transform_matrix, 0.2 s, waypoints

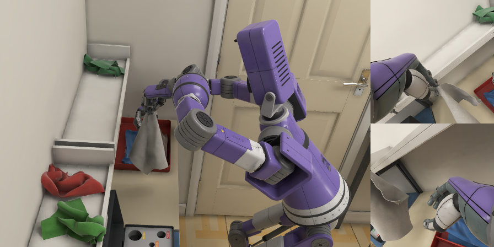R 574 -168 186, -34 81 -47, 92 38 0, 32, tips 15 23 124, 24 70 125, 6 70 125, -10 40 66. L 529 4 402, 21 1 -98, -97 -7 -21, 0, tips 15 -39 125, 25 -48 125, 3 -45 125, -10 -43 56. Base. Camera 242 1267 1305, 10 -80 -59, -98 -19 9
right matrix: -0.180 0.924 -0.336 0.574 0.437 0.381 0.815 -0.168 0.881 0.000 -0.473 0.186; gripper: 0.032; thumb: 0.015 0.023 0.124; index: 0.024 0.070 0.125; middle: 0.006 0.070 0.125; ring: -0.010 0.040 0.066
left matrix: 0.068 -0.975 0.212 0.529 -0.998 -0.067 0.012 0.004 0.003 -0.212 -0.977 0.402; gripper: 0.000; thumb: 0.015 -0.039 0.125; index: 0.025 -0.048 0.125; middle: 0.003 -0.045 0.125; ring: -0.010 -0.043 0.056
base: 0.000 0.000 0.000

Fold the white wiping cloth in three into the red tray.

right thumb: 0.016 0.023 0.125; ring: -0.010 0.040 0.065
left matrix: 0.068 -0.975 0.212 0.529 -0.998 -0.067 0.012 0.004 0.002 -0.212 -0.977 0.402; thumb: 0.017 -0.059 0.117; index: 0.021 -0.040 0.121; middle: 0.005 -0.039 0.121; ring: -0.010 -0.042 0.056
